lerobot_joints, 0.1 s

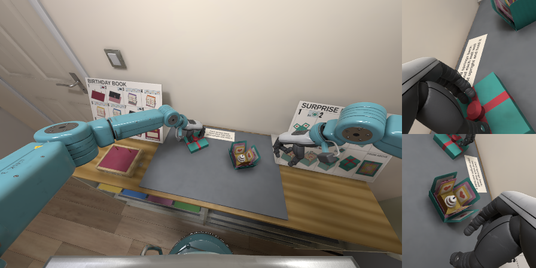R joints 73 78 -71 129 72 -66 22, 404 -293 175, -22 -12 -97, 83 49 -25, 19, tips 15 23 124, 15 70 125, 6 44 74. L joints 78 19 -91 68 79 -38 -9, 589 28 52, 0 0 -100, -55 84 0, 42, tips 15 -18 125, 21 -75 126, 4 -75 125. Torso joints 245. Base. Head 0 50. Camera 171 0 594, 64 0 -77, 0 -100 0
{"right_j1.pos": 73.0, "right_j2.pos": 77.8, "right_j3.pos": -71.4, "right_j4.pos": 129.1, "right_j5.pos": 72.4, "right_j6.pos": -66.2, "right_j7.pos": 22.3, "right_grip.pos": 19, "right_thumb_x.pos": 15.2, "right_thumb_y.pos": 23.4, "right_thumb_z.pos": 124.5, "right_index_x.pos": 15.2, "right_index_y.pos": 70.2, "right_index_z.pos": 125.2, "right_middle_x.pos": 6.2, "right_middle_y.pos": 43.5, "right_middle_z.pos": 74.1, "left_j1.pos": 78.1, "left_j2.pos": 19.3, "left_j3.pos": -91.2, "left_j4.pos": 67.9, "left_j5.pos": 79.0, "left_j6.pos": -37.7, "left_j7.pos": -8.9, "left_grip.pos": 44, "left_thumb_x.pos": 15.0, "left_thumb_y.pos": -18.2, "left_thumb_z.pos": 124.7, "left_index_x.pos": 20.7, "left_index_y.pos": -75.2, "left_index_z.pos": 125.6, "left_middle_x.pos": 4.4, "left_middle_y.pos": -74.9, "left_middle_z.pos": 125.5, "t1.pos": 244.5, "forward.pos": 0.0, "left.pos": 0.0, "turn_left.pos": 0.0, "pan.pos": 0.1, "tilt.pos": 50.5}

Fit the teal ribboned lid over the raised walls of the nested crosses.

{"right_j1.pos": 73.0, "right_j2.pos": 77.8, "right_j3.pos": -71.4, "right_j4.pos": 129.1, "right_j5.pos": 72.4, "right_j6.pos": -66.2, "right_j7.pos": 22.3, "right_grip.pos": 19, "right_thumb_x.pos": 15.4, "right_thumb_y.pos": 23.3, "right_thumb_z.pos": 124.4, "right_index_x.pos": 15.1, "right_index_y.pos": 70.4, "right_index_z.pos": 125.1, "right_middle_x.pos": 5.8, "right_middle_y.pos": 43.7, "right_middle_z.pos": 73.7, "left_j1.pos": 77.7, "left_j2.pos": 19.1, "left_j3.pos": -91.2, "left_j4.pos": 67.4, "left_j5.pos": 79.0, "left_j6.pos": -37.3, "left_j7.pos": -9.2, "left_grip.pos": 44, "left_thumb_x.pos": 15.1, "left_thumb_y.pos": -17.9, "left_thumb_z.pos": 124.7, "left_index_x.pos": 20.7, "left_index_y.pos": -75.4, "left_index_z.pos": 125.6, "left_middle_x.pos": 4.4, "left_middle_y.pos": -75.1, "left_middle_z.pos": 125.5, "t1.pos": 244.6, "forward.pos": 0.0, "left.pos": 0.0, "turn_left.pos": 0.0, "pan.pos": 0.1, "tilt.pos": 50.5}
